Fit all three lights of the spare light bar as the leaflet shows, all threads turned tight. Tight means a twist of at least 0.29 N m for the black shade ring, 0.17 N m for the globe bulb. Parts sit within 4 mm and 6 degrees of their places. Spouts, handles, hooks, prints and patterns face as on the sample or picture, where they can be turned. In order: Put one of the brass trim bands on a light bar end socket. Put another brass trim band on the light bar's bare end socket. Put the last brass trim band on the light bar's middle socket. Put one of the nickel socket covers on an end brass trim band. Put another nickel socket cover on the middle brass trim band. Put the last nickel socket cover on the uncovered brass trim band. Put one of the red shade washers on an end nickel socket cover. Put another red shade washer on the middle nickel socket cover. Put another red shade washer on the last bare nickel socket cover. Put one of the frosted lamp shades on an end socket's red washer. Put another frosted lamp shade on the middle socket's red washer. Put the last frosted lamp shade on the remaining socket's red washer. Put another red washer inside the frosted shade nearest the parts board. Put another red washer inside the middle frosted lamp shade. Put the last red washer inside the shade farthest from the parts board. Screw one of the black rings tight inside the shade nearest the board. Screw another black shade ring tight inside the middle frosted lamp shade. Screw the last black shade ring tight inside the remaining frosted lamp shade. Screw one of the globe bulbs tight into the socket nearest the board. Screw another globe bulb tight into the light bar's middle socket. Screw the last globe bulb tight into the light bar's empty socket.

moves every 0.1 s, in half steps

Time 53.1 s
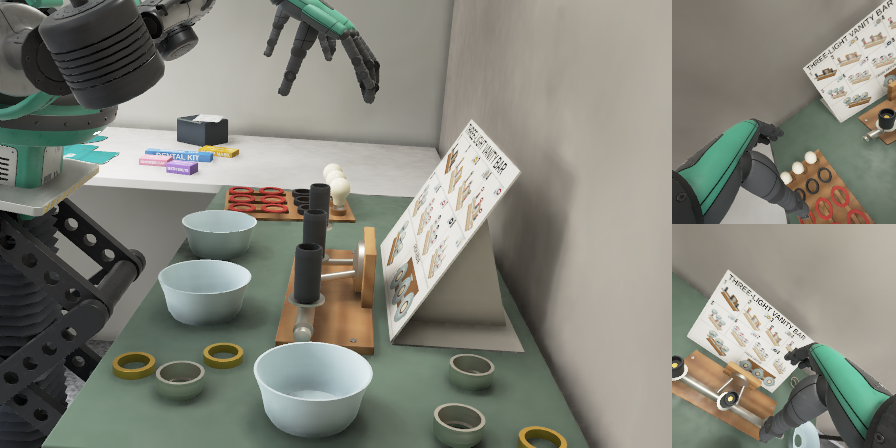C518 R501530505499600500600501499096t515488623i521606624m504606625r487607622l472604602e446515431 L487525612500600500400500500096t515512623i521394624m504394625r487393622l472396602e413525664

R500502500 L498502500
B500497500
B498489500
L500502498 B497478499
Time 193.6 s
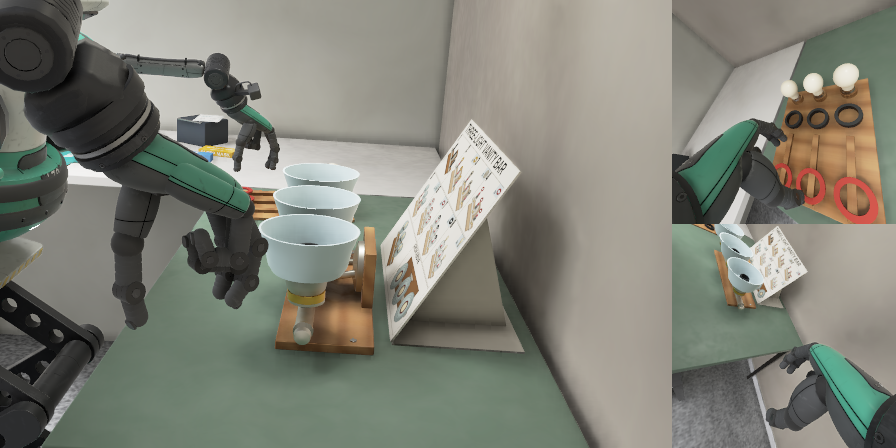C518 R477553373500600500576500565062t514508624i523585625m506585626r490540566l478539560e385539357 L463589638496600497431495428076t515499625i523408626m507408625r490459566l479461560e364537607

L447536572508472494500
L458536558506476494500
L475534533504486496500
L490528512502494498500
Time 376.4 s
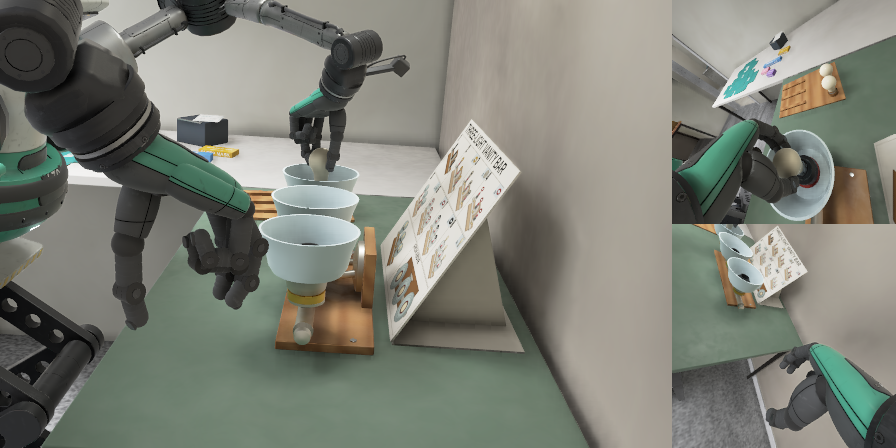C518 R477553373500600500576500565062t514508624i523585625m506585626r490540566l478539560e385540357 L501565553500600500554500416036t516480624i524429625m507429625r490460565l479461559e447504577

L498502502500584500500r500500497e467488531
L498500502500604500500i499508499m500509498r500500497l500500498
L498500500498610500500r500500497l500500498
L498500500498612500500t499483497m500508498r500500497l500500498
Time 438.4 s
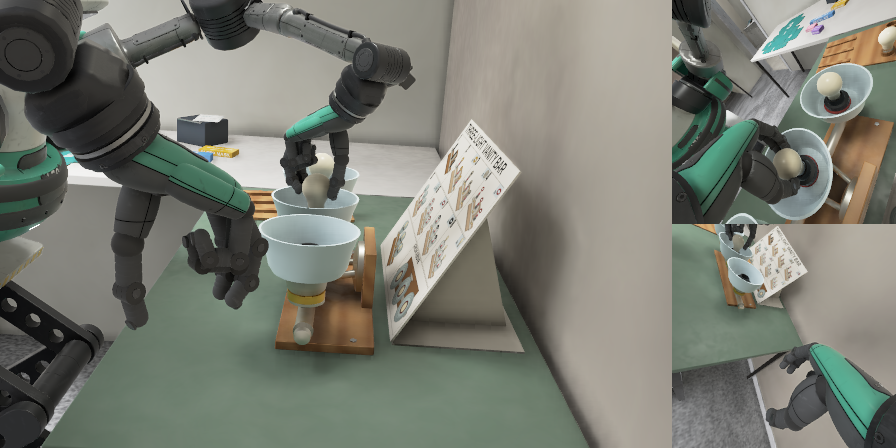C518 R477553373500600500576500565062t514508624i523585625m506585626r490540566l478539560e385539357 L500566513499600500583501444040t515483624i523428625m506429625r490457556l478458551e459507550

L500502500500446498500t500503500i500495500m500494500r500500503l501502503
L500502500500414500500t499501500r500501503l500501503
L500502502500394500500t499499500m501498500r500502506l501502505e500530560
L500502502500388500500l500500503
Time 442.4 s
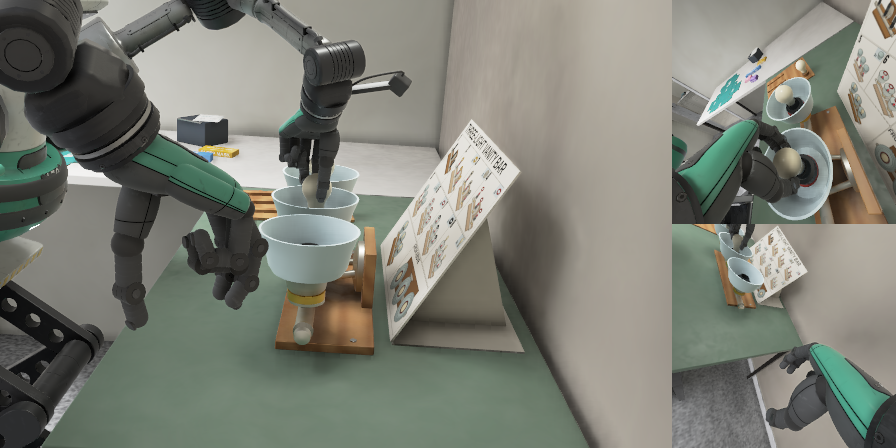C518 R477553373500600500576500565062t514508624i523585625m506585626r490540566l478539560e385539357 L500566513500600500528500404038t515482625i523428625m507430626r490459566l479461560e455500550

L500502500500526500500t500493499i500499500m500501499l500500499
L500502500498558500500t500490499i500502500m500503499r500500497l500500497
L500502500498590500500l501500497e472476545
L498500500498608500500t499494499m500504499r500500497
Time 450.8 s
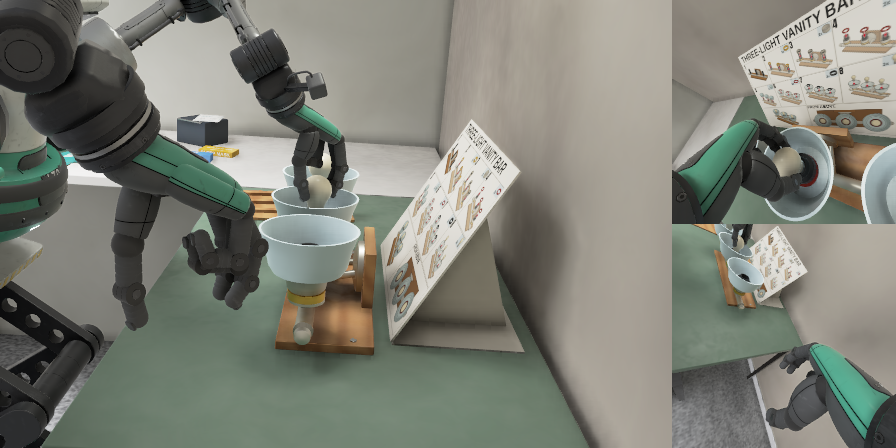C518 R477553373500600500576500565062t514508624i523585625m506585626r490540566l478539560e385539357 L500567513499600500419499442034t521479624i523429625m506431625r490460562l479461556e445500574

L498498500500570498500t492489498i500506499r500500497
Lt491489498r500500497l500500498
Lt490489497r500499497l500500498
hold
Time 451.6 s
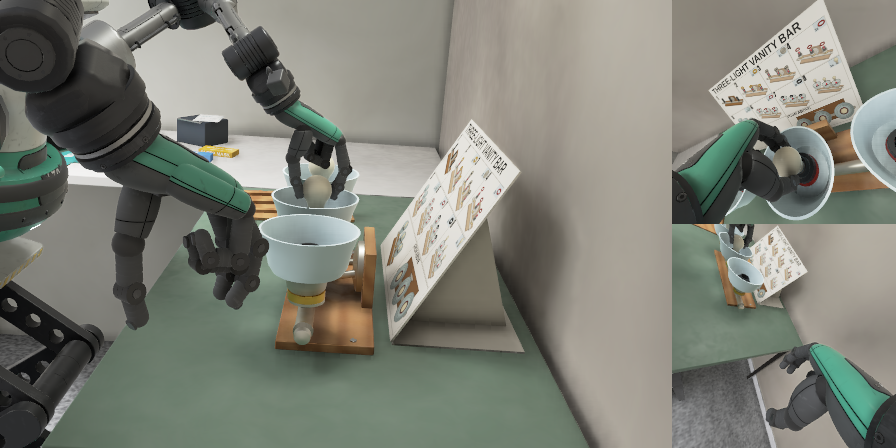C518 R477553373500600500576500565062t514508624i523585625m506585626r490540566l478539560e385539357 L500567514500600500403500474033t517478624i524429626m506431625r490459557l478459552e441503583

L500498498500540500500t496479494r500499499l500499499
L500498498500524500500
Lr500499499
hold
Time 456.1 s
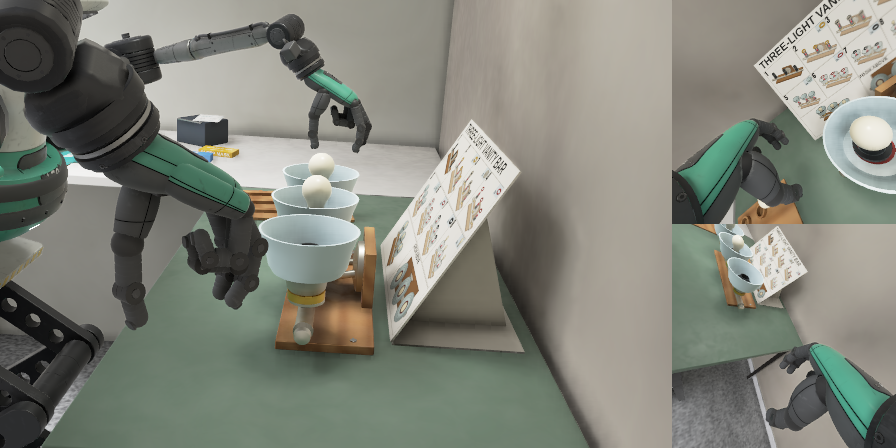C518 R477553373500600500576500565062t514508624i523585625m506585626r490540566l478539560e385539357 L507564586500600500400500502062t515492625i524415626m506415625r490459566l479461560e406536613

L510534606
L510532606
L510534606502498500500
L510536606
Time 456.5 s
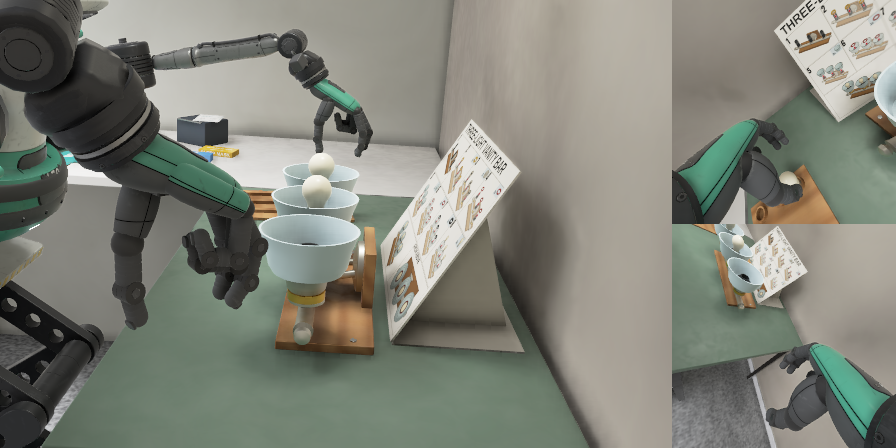C518 R477553373500600500576500565062t514508624i523585625m506585626r490540566l478539560e385539357 L510571608499600500400499501062t515492625i524415626m506415625r490459566l479461560e403539613

L508546590
L507558566500498498500
L504560538
L501546516
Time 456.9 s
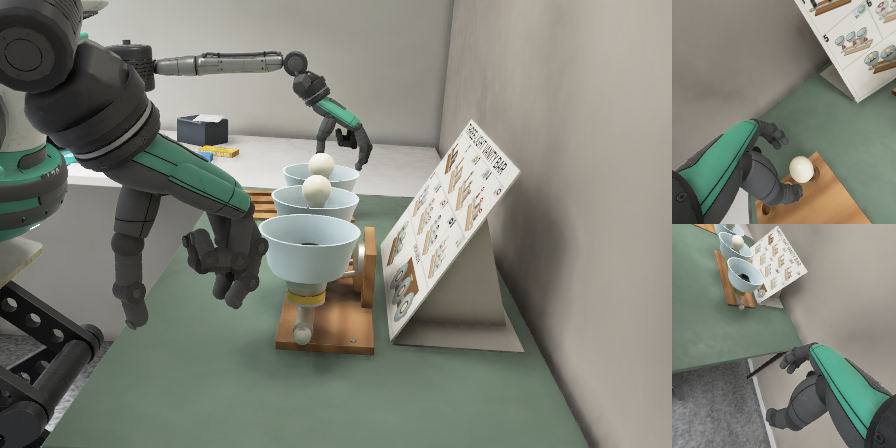C518 R477553373500600500576500565062t514508624i523585625m506585626r490540566l478539560e385539357 L511581621500600499400500501062t515492625i524415626m506415625r490459566l479461560e403540613

L500528502
L500514498
L500508500
hold
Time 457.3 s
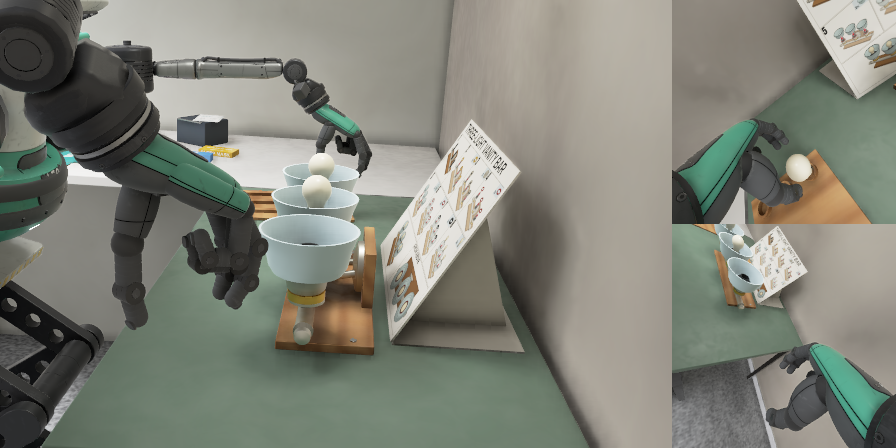C518 R477553373500600500576500565062t514508624i523585625m506585626r490540566l478539560e385539357 L511584621500600500400500501062t515492625i524415626m506415625r490459566l479461560e403540613

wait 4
L500500498
hold
hold
hold
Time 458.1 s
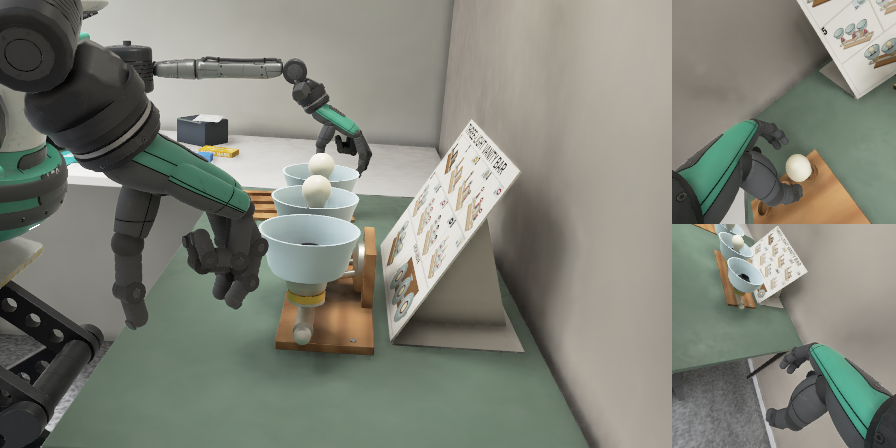C518 R477553373500600500576500565062t514508624i523585625m506585626r490540566l478539560e385539357 L511584620500600500400500500062t515492625i524415626m506415625r490459566l479461560e403540613

L500522500t500495500i500505500m500505500
L500544500
L498552500i500505500m500505500
L500544500t500496500i500505500m500505500
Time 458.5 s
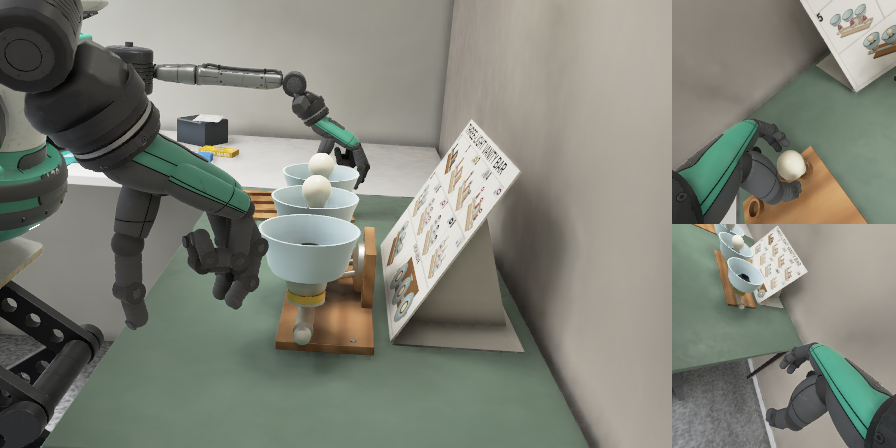C518 R477553373500600500576500565062t514508624i523585625m506585626r490540566l478539560e385539357 L511592620500600500400500501052t515487625i524421626m506421625r490459566l479461560e403541613

L498528500t500496500i500505500m500505500
Lt500496500i500506500m500505500
Lt500496500i500506500m500505500
Lt500496500i500506500m500505500
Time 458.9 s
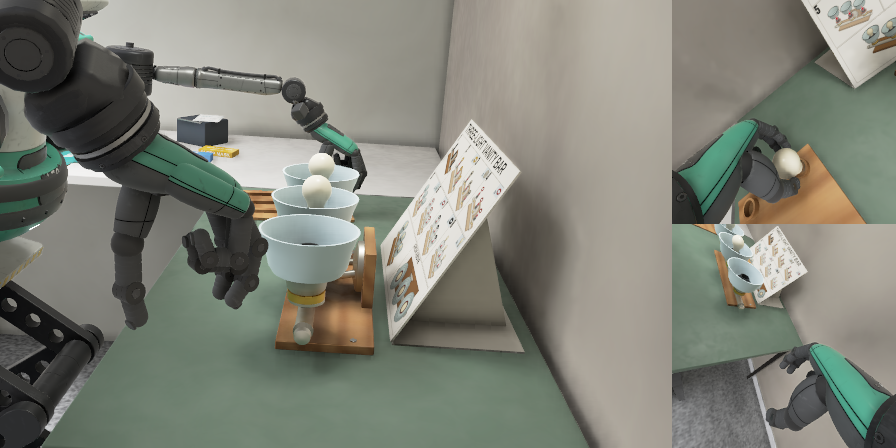C518 R477553373500600500576500565062t514508624i523585625m506585626r490540566l478539560e385539357 L511594620500600500400500501039t515482625i524428626m506427625r490459566l479461560e403541613

Lt500495500i500506500m500505500
Lt499500500i500503500m500505500
Lt500496499m500501499r500500499
Lt501488498i499505499m500503499r500500497l500500498
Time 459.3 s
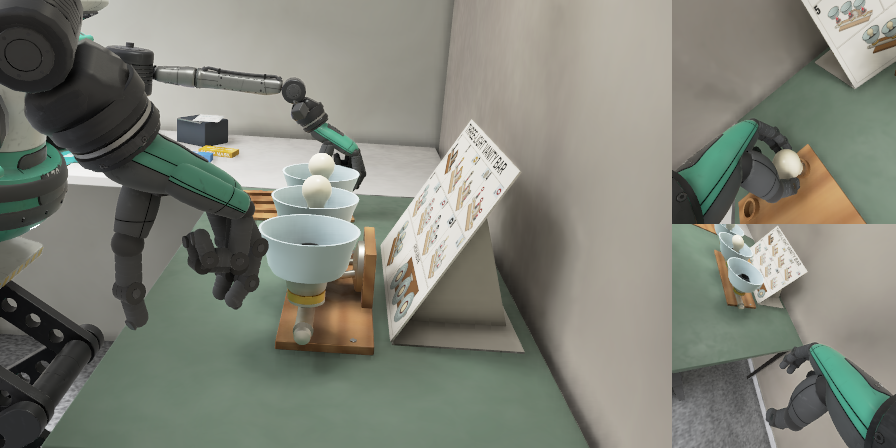C518 R477553373500600500576500565062t514508624i523585625m506585626r490540566l478539560e385539357 L511594620500600500400500501037t515482625i524430626m506429625r490459566l479461559e403541613

L500502500t501481496i498508498m500506498
Lt501482496i498509497m500507497r500500497l500500497
L500498498t501482496i499511497m500510497r500500497
L500478500500498500500l501499498
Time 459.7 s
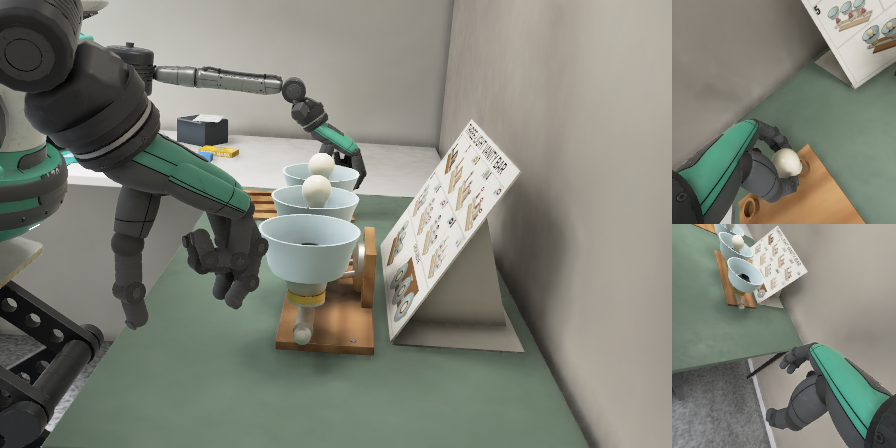C518 R477553373500600500576500565062t514508624i523585625m506585626r490540566l478539560e385539357 L511593620500600500400500500034t515479624i524431625m506430625r490459562l479461556e403541613

L500450500500494500500t502482496r500500497l501499498
L502420500500486500500m499509498l500499498
L502400498500480502500r500500497l500500498
L500390494500476502500
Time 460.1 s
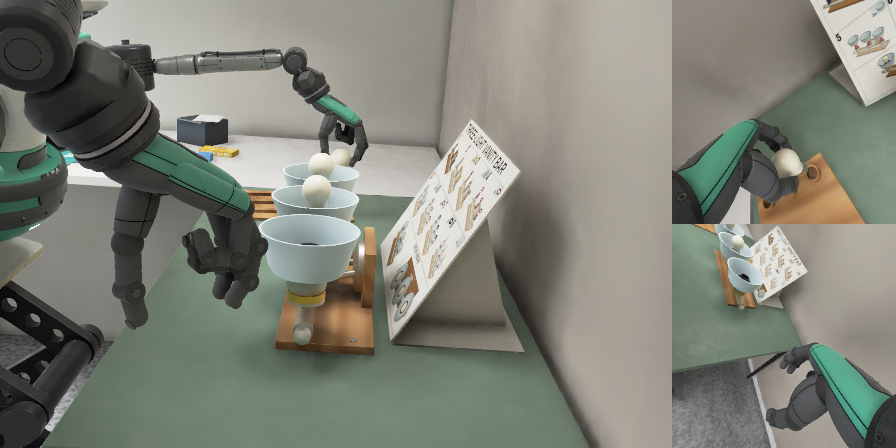C518 R477553373500600500576500565062t514508624i523585625m506585626r490540566l478539560e385539357 L511576620500600500401500489034t515479624i525431625m506430625r491459559l479460553e403539613

L499390486502476500500r499499498l500499498
L499396468502476500500
L496404446500476500500
L495426422500476502500i498510498r500499499l500499499
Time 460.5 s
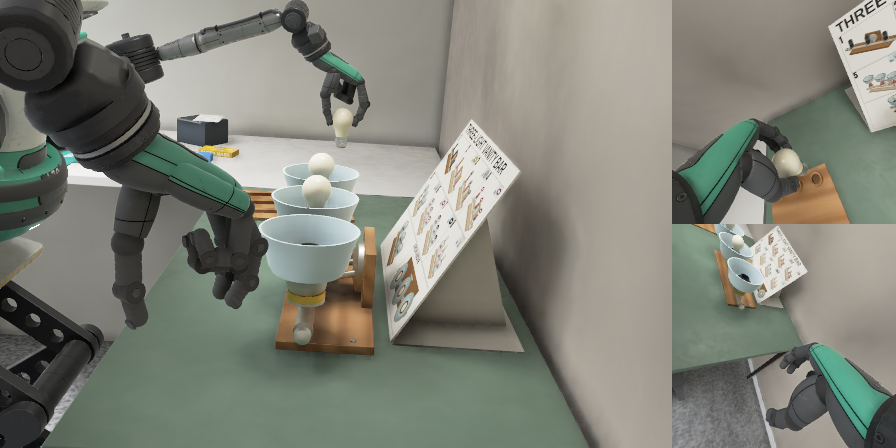C518 R477553373500600500576500565062t514508624i523585625m506585626r490540566l478539560e385539357 L510554612501600500404500472034t515479624i524431625m506430625r490459557l478459552e406536613

L492446404500476502500
L492468392500476502500e528474489
L491480386500476500500e532468489
L491488386500476500500e537462485
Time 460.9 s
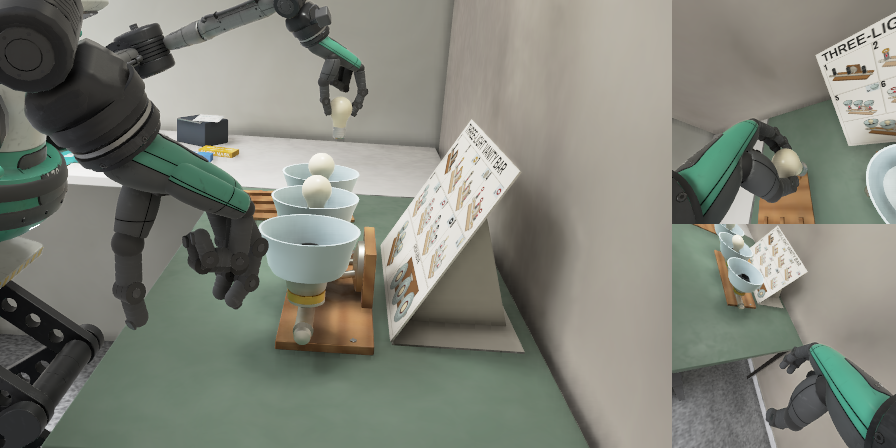C518 R477553373500600500576500565062t514508624i523585625m506585626r490540566l478539560e385539357 L508547590500600500410500456034t515479624i524431626m506430625r490458557l478458551e412531611

L489490386500476500500
L489490386498476502500
L491490384498476502500
L491490384498476500500
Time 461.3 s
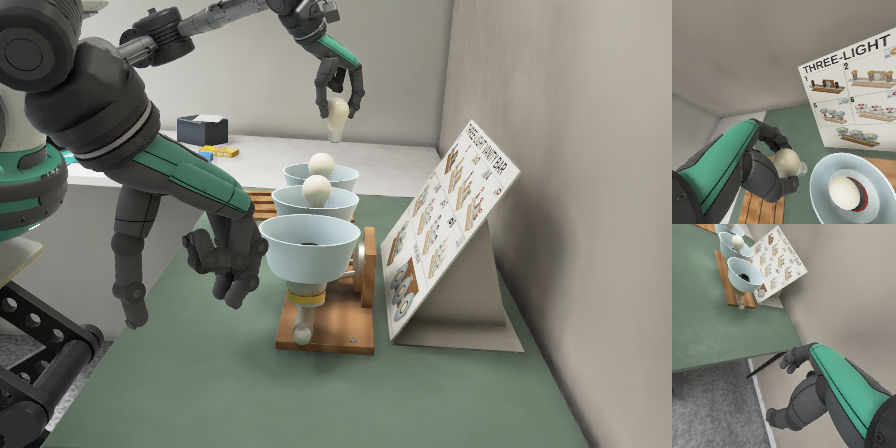C518 R477553373500600500576500565062t514508624i523585625m506585626r490540566l478539560e385539357 L506545566500600500419500441034t515479624i524431626m506430625r490458557l478458551e422523606

L491488386500476500500e566444447
L489488386500476500500
L492488386500474500500
L491490386498476502500e557434418
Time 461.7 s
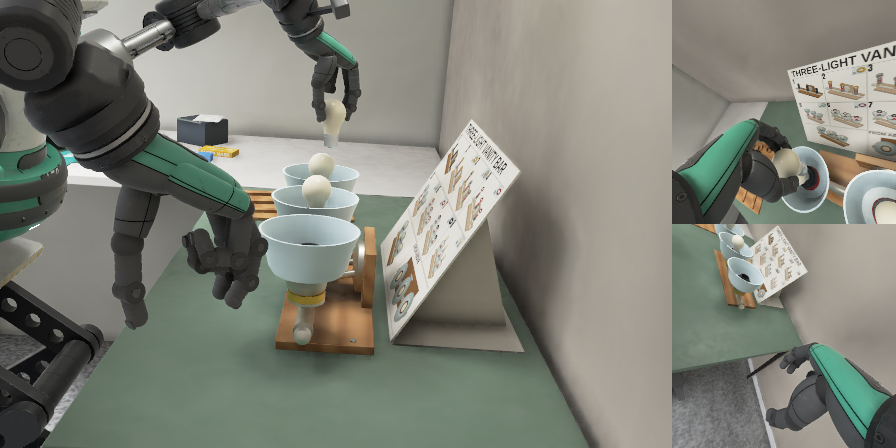C518 R477553373500600500576500565062t514508624i523585625m506585626r490540566l478539560e385539357 L505542542500600500431500427034t515479624i524431626m506430625r490458557l478458551e436512594

L491488386498476502500e540418406
L489486386500476500500e530418397
L490488386500474500500e530434391
L491488386500474500500e523444385
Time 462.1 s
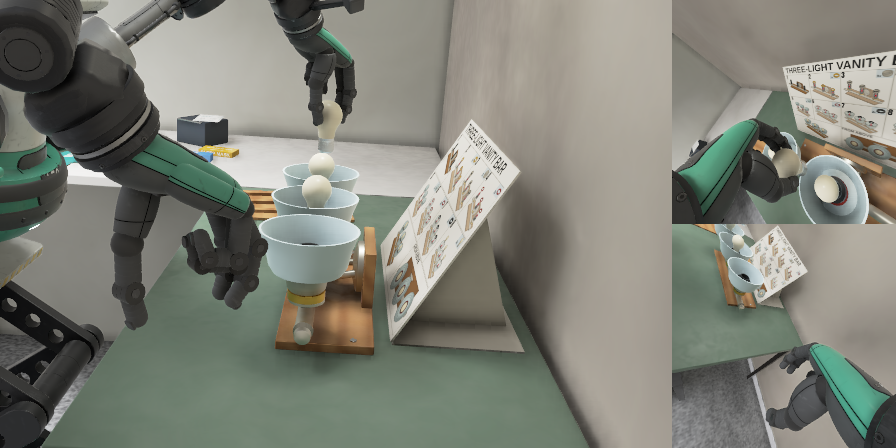C518 R477553373500600500576500565062t514508624i523585625m506585626r490540566l478539560e385539357 L503539519500600500445500416034t515479624i524431626m506430625r490458557l478458551e444497573

L491488386500476500500e517454381
L489490386500476500500e517472381
L489490386498476498500e517488381
L490498386498476500500
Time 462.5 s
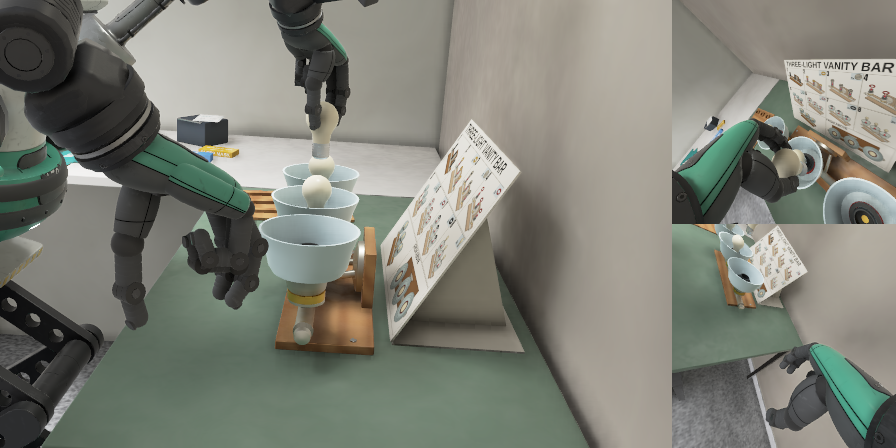C518 R477553373500600500576500565062t514508624i523585625m506585626r490540566l478539560e385539357 L501537495500600500461500408034t515479624i524431626m506430625r490458557l478458551e448491548

L492510388500476500500
L492536398500476500500e512528391
L493562414500478500500e510536408
L494578444498480500500e518542439
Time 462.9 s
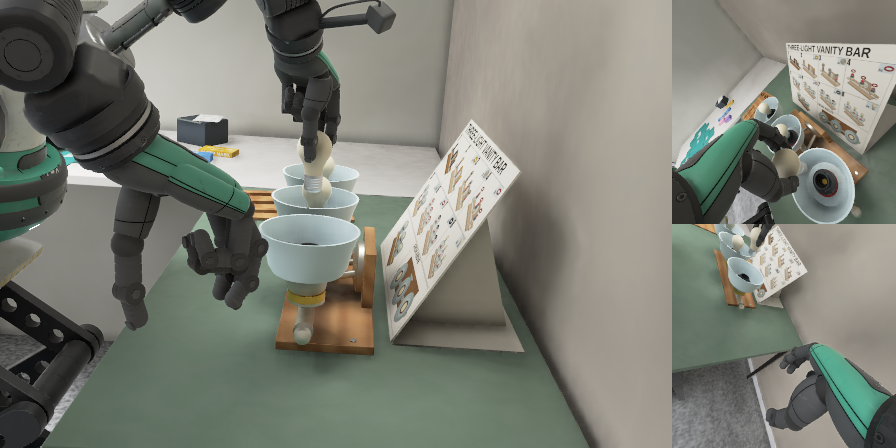C518 R477553373500600500576500565062t514508624i523585625m506585626r490540566l478539560e385539357 L499545475499600501477501403034t515479624i524431626m506430625r490458557l478458551e451496525

L497582470498482498500e523544469
L498566490498488498500e522534491
L498542498500494500500e514522497
L500522502e508512502
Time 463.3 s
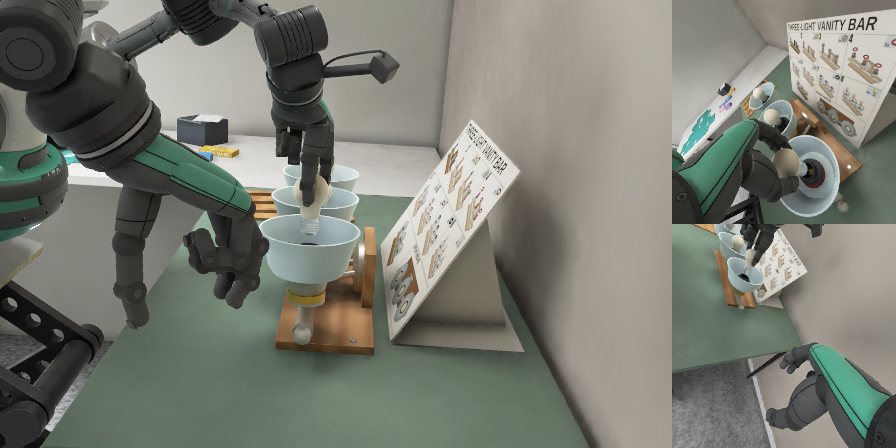C518 R477553373500600500576500565062t514508624i523585625m506585626r490540566l478539560e385539357 L499557473500600500485500401034t515479624i524431626m506430625r490458557l478458551e455504521

L500512500t500482496r500499499e504508502
L500506500
hold
hold
hold
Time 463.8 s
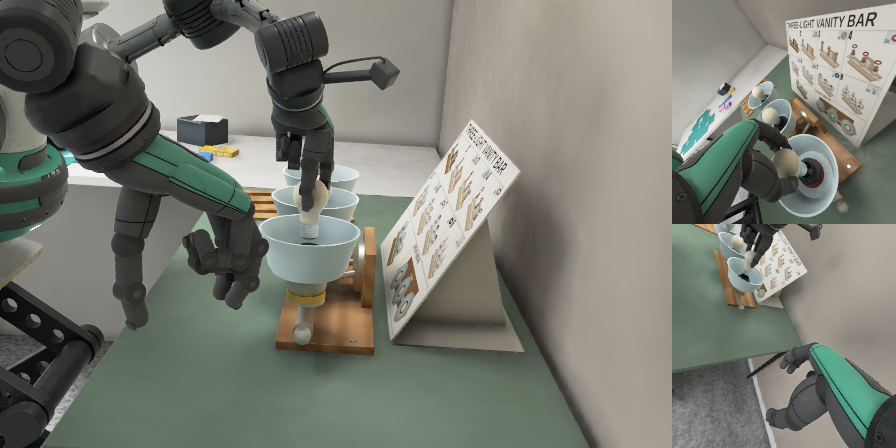C518 R477553373500600500576500565062t514508624i523585625m506585626r490540566l478539560e385539357 L499558473500600500485500401034t514479624i524431626m506430625r490457556l478458551e456505521

L500510502
L500520504
L500524502e510516508
L500518502
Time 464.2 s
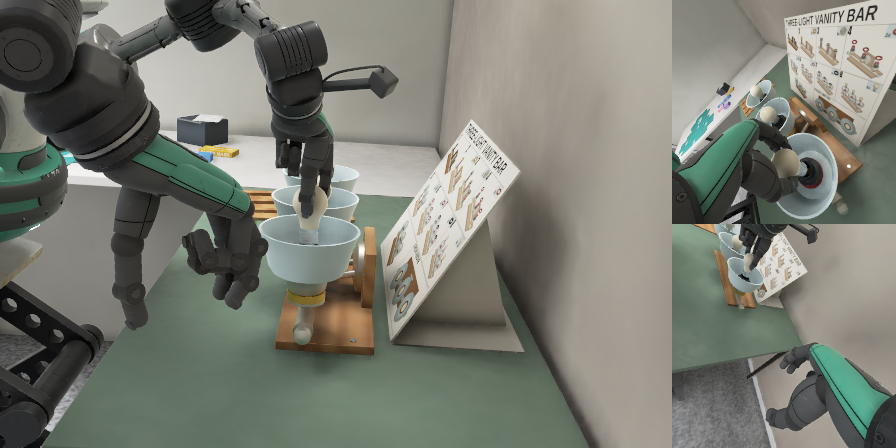C518 R477553373500600500576500565062t514508624i523585625m506585626r490540566l478539560e385539357 L499561473500600500485500401034t514479624i524431626m506430625r490457556l478458551e457507522

L500516500
L500516500
L498516500
L498514502t502482496m500509496e508512504
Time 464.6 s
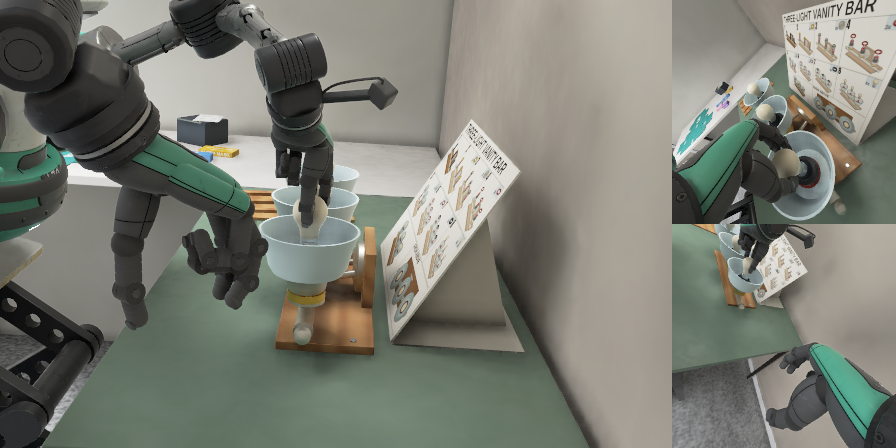C518 R477553373500600500576500565062t514508624i523585625m506585626r490540566l478539560e385539357 L499564473500600500485500401034t515479624i524431626m506430625r490457556l478458551e458509522

Le508512504
L498508500
L498508500
hold
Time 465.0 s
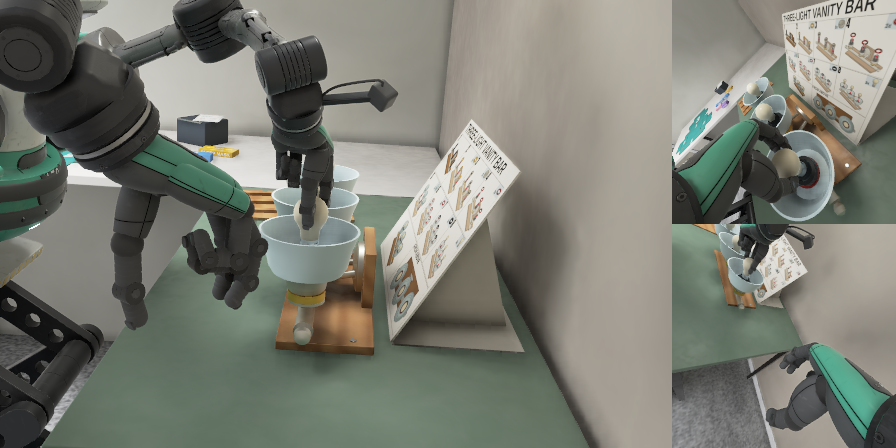C518 R477553373500600500576500565062t514508624i523585625m506585626r490540566l478539560e385539357 L499564473500600500485500401033t515480624i524432626m506431624r490457556l478458551e459511523

L498508500500506500500
L498508500500542500500e509504532
L498506500500582500500e504484558
L498506500500604500500e495466574
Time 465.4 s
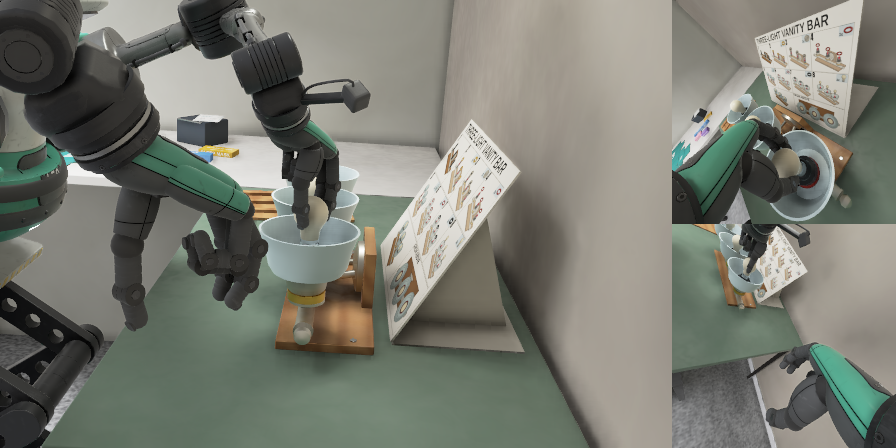C518 R477553373500600500576500565062t514508624i523585625m506585626r490540566l478539560e385539357 L499564473500600500450500414033t516479624i524432626m506431624r490457556l478458551e460510529

L496506500500608500500e489462580
L496506500500608502500
L496506500500610502500
L496506500498610500500
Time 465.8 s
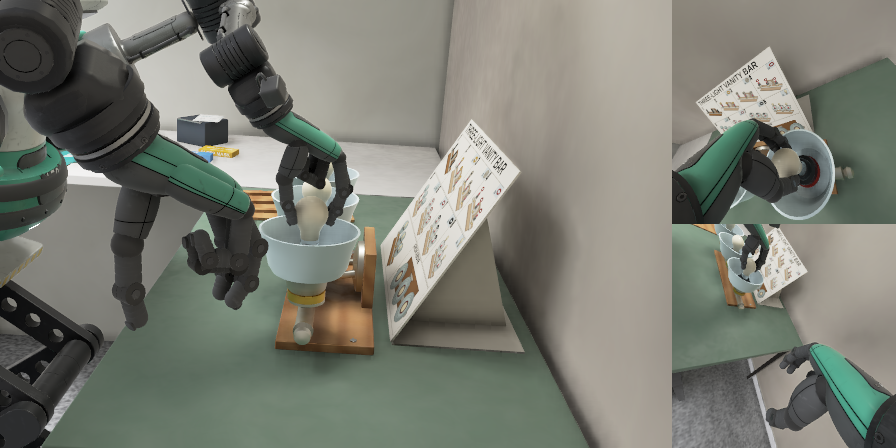C518 R477553373500600500576500565062t514508624i523585625m506585626r490540566l478539560e385539357 L499564473500600500404500473033t517479624i524431626m506431624r490457556l478458551e459506547

L496506500498610500500t498483496i498510497m501508498
L496506500498608500500
L494504502498608500500e489544586
L496504502498610500500
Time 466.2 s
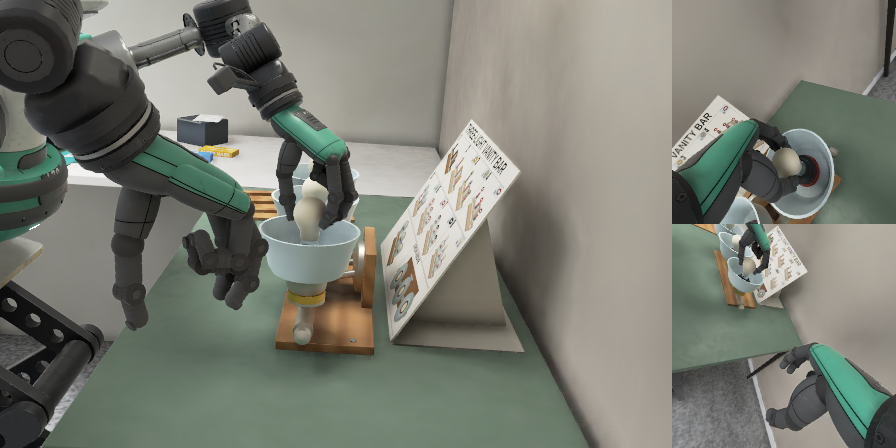C518 R477554373500600500576500565062t514508624i523585625m506585626r490540566l478539560e385539357 L499565473500600500412500547033t515478624i524431625m507430625r490457556l478458551e458513566

L496504502498610500500
L496504502498606500500e503554530
L498504502498604500500
L498504502498606500500
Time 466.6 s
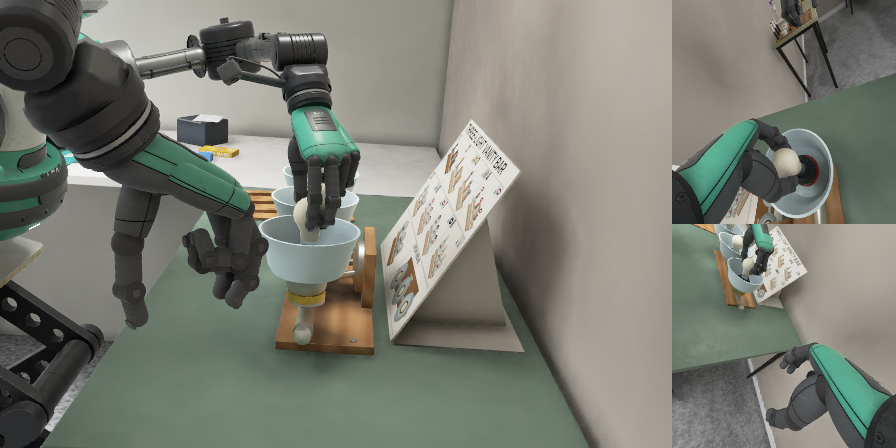C518 R477553373500600500576500565062t514508624i523585625m506585626r490540566l478539560e385539357 L499565473500600501467499594033t515478624i524431625m507430625r490457556l478458551e459524573

L500504502498608500500
L500504500498608500500e532540439
L500504500498608500500
L500504500498608502500
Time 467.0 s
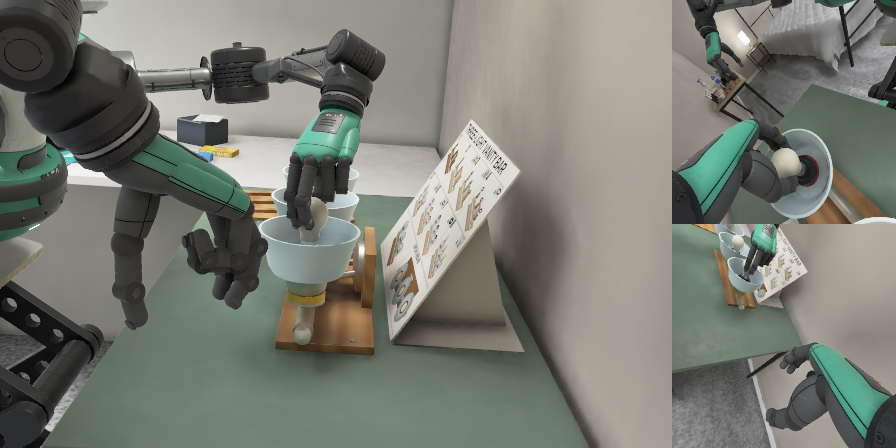C518 R477553373500600500576500565062t514508624i523585625m506585626r490540566l478539560e385539357 L499565473500600500542500591033t515479624i524431625m507430625r490457556l478458551e464534562

L500504500500608502500e522496391
L500504498500608500500
L500502498500606500500e501478380
L498502498500584500500
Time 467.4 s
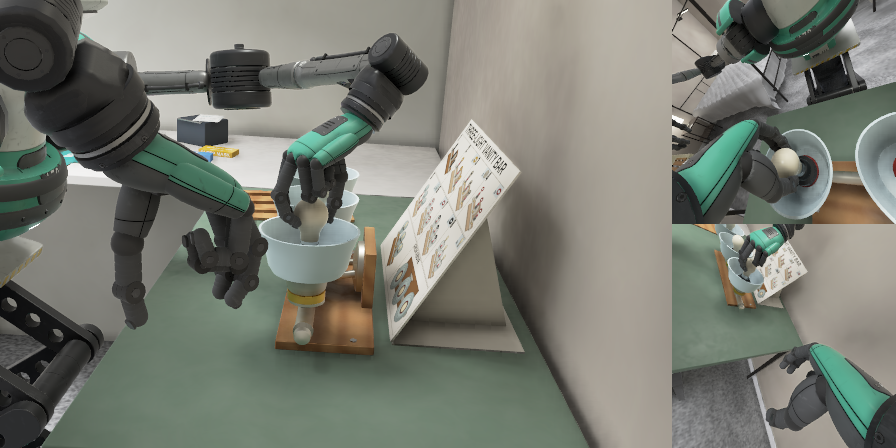C518 R477553373500600500576500565062t514508624i523585625m506585626r490540566l478539560e385539357 L499565473500600499592501538033t515479624i524431625m507430625r490457556l478458551e467533540

L498502498500558500500
L498502498502542500500e490468448
L498504496502540500500e482442447
L498504496502538500500e474432445
